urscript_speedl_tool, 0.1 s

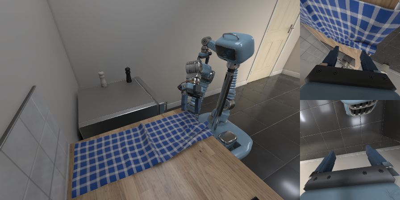R 505 474 1328, 0 100 0, -91 0 -41, 94. L 181 407 521, -17 68 -72, 90 40 16, 67. Camera 1405, -2 55 83, 100 4 0

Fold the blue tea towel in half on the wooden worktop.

speedl(in_tool([0.000, 0.000, 0.000, 0.00, 0.00, 0.00]), a=5) # right
rq_move(0) # right
speedl(in_tool([-0.016, 0.127, -0.063, 0.33, -0.14, -0.55]), a=5) # left
rq_move(80) # left
